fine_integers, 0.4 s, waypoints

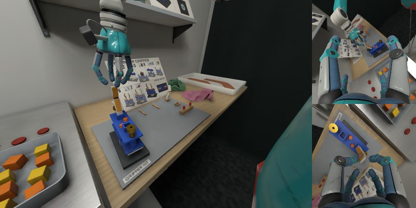R 460 -177 1100, 13 13 -98, 98 -15 11, 36, tips 0 -25 123, 25 0 123, 0 25 123, -25 0 123. L 419 93 1265, 1 -89 -46, -100 -1 0, 126, tips 0 73 123, 73 0 123, 0 -73 123, -73 0 123. Base. Head -42 28. Camera 144 -61 1185, 66 -59 -47, -67 -74 0
46017,-17667,109977,-23534,-20450,-2824,3578,0,-2457,12295,2453,0,12338,0,2461,12277,-2463,0,12309,41887,9268,126521,15557,-15470,9485,12610,0,7273,12312,7280,0,12308,0,-7281,12308,-7281,0,12308,0,0,0,-7333,4870

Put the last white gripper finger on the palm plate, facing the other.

47026,-23651,112963,-26497,-17098,-3677,2877,0,-2012,12185,1642,0,12119,0,1819,12070,-1701,0,12086,41891,9255,126522,15557,-15477,9493,12610,0,7274,12311,7282,0,12307,0,-7282,12307,-7282,0,12307,15,-2,0,-7333,4870
